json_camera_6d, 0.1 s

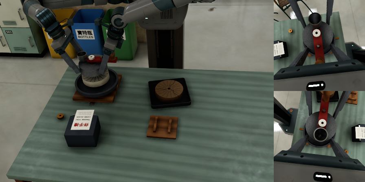R -263 -128 1435, 49 71 51, -18 65 -73, 97. L -149 -125 1411, -31 67 67, 17 -66 73, 98. Base. Camera 961, -9 -76 -65
{"right": {"position": [-0.263, -0.128, 1.435], "rotation": [0.854, -0.267, -0.446, -0.180, 0.654, -0.735], "gripper": 0.097}, "left": {"position": [-0.149, -0.125, 1.411], "rotation": [-0.934, -0.347, -0.089, 0.175, -0.658, 0.733], "gripper": 0.098}, "base": [0.000, 0.000, 0.000]}

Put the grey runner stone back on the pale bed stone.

{"right": {"position": [-0.249, -0.122, 1.438], "rotation": [0.832, -0.300, -0.466, -0.177, 0.653, -0.736], "gripper": 0.093}, "left": {"position": [-0.162, -0.124, 1.417], "rotation": [-0.915, -0.384, -0.125, 0.173, -0.653, 0.738], "gripper": 0.093}, "base": [0.000, 0.000, -0.001]}
